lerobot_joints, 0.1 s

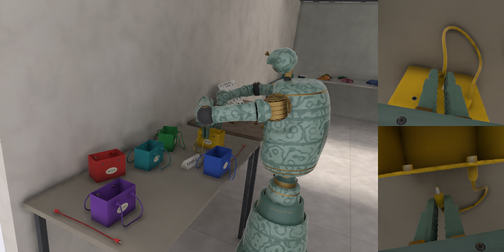R joints 90 38 -93 101 -120 90 122, 484 -138 97, -2 15 -99, 100 8 -1, 11. L joints 85 23 -87 93 -128 97 126, 486 47 96, -2 -14 -99, 100 -8 -1, 11. Torso joints 303. Base. Camera -164 1529 688, 44 -84 -31, -88 -48 6
{"right_j1.pos": 90.2, "right_j2.pos": 38.2, "right_j3.pos": -93.5, "right_j4.pos": 101.0, "right_j5.pos": -119.7, "right_j6.pos": 89.8, "right_j7.pos": 121.8, "right_grip.pos": 10, "left_j1.pos": 85.5, "left_j2.pos": 23.2, "left_j3.pos": -87.1, "left_j4.pos": 93.3, "left_j5.pos": -127.8, "left_j6.pos": 97.1, "left_j7.pos": 125.7, "left_grip.pos": 10, "t1.pos": 302.6, "forward.pos": 0.0, "left.pos": 0.0, "turn_left.pos": 0.0}

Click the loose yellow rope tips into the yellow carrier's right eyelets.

{"right_j1.pos": 89.7, "right_j2.pos": 37.7, "right_j3.pos": -92.6, "right_j4.pos": 100.9, "right_j5.pos": -120.9, "right_j6.pos": 90.0, "right_j7.pos": 127.8, "right_grip.pos": 0, "left_j1.pos": 85.1, "left_j2.pos": 23.1, "left_j3.pos": -86.3, "left_j4.pos": 93.1, "left_j5.pos": -128.5, "left_j6.pos": 97.1, "left_j7.pos": 129.1, "left_grip.pos": 0, "t1.pos": 302.6, "forward.pos": -0.1, "left.pos": -0.1, "turn_left.pos": 0.0}
